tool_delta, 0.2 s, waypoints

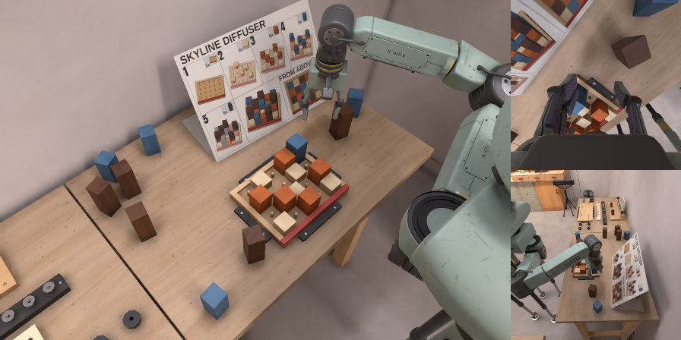R 165 751 727, 0 100 0, 99 0 -12, 63. Base. Camera 1749, 0 81 59, 100 0 0

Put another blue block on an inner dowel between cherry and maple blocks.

R544533499500500500500
